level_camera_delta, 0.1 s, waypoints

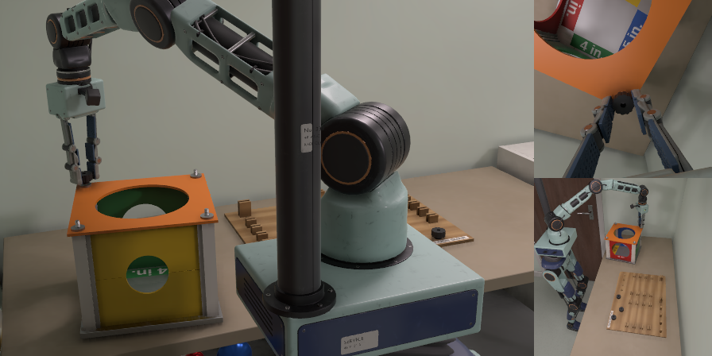R -379 454 1349, -1 100 0, -61 0 -79, 30. Base. Camera 696, -1 33 94, 100 2 0

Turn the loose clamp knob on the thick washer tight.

R499501499500399500510 B500500500
